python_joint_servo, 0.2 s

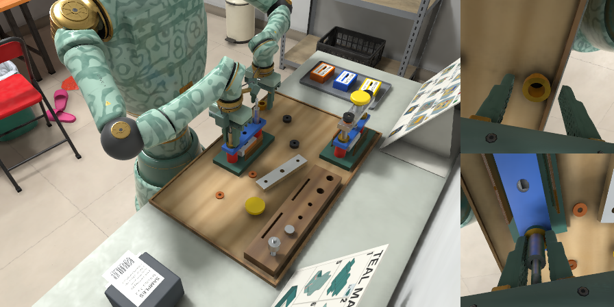R joints 67 27 -77 113 108 -122 34, 387 -80 106, 1 0 -100, 100 -1 1, 21. L joints 41 47 -66 129 90 -118 22, 311 185 36, 0 0 -100, -100 0 0, 54. Torso joints 356. Base. Camera 870 -676 822, -45 54 -71, 79 61 -4
right.servo_j([1.176, 0.473, -1.346, 1.974, 1.883, -2.137, 0.590])
right.gripper.move(0.021)
left.servo_j([0.718, 0.822, -1.156, 2.250, 1.575, -2.060, 0.378])
left.gripper.move(0.054)
torso.move(0.356)
base.move(0.000, 0.000, 0.000)

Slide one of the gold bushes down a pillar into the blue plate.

right.servo_j([1.142, 0.471, -1.347, 1.955, 1.843, -2.122, 0.564])
left.servo_j([0.722, 0.820, -1.155, 2.246, 1.581, -2.062, 0.377])
torso.move(0.355)
